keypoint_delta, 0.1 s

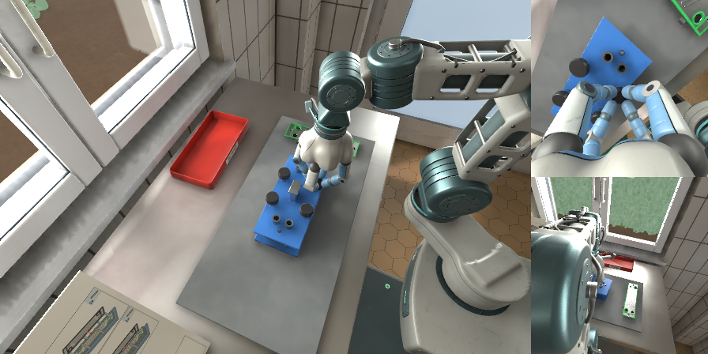R 112 541 384, -1 100 0, 86 1 -50, 19, tips 0 -19 158, 19 0 157, 0 19 158, -18 0 158. Base. Camera 1570, -1 81 59, 100 2 0

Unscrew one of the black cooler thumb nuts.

R500508500496500501505500498t500498501i501500501m500502501r498500501 B500500500
